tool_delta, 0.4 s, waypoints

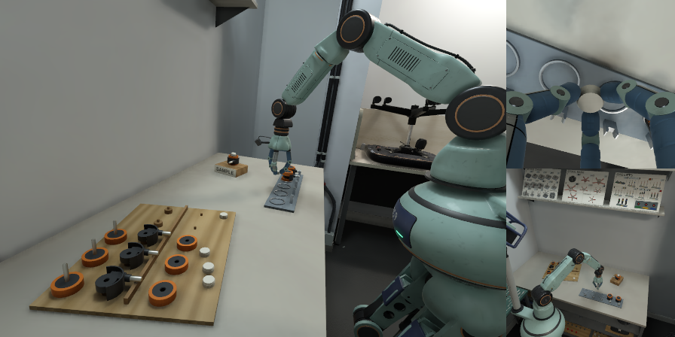R 125 296 989, 0 100 -1, 39 1 92, 22, tips 0 -19 146, 16 9 146, -16 9 146. Base. Camera 391, 2 29 96, 100 -9 0

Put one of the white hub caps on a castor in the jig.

R492598490499500510485t500505498i494497497m506497497
